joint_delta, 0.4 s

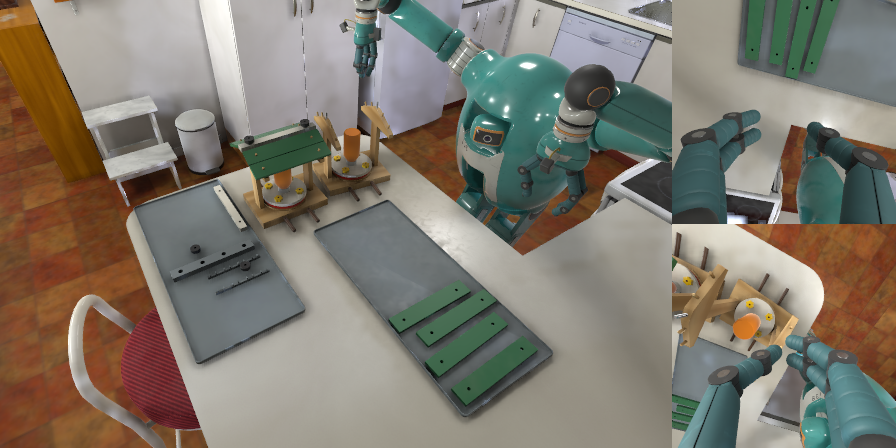R joints 125 77 -78 95 120 -109 -162, 417 -255 318, -1 -1 -100, -84 -54 1, 3, tips 0 -11 145, 12 10 147, -12 10 146. L joints 124 95 -83 91 -67 114 -48, 391 422 317, -1 2 -100, 27 -96 -2, 51, tips 0 34 145, 12 -34 146, -12 -33 147. Torso joints 471. Base. Camera 1062 814 874, -33 -64 -69, -89 46 0

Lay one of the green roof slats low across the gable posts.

R500500500500500500500501t500500500i500500500m500500500 L500500500501500500501499t500500500i500500500m500500500 B516545459
